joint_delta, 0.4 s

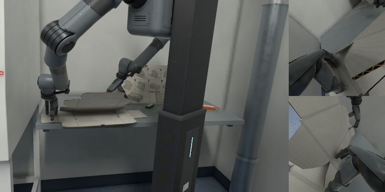R joints 51 50 -105 107 31 -34 35, 379 -94 872, -13 -26 -96, 44 85 -29, 96, tips 17 -13 122, 28 93 126, 6 107 125, -18 106 121. L joints 15 47 -57 81 41 -19 7, 502 241 818, 1 0 -100, -83 56 -1, 60, tips 16 -7 123, 27 -83 125, 6 -84 124, -16 -86 121. Torso joints 872. Base. Camera -588 848 1224, 62 -76 -22, -76 -64 8

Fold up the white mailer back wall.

R506474484479526487488499t500501500i502514496m500500500r500499500 L504493492482509510492499t501498500i500498500m500500500r500499500 T498 B500500500
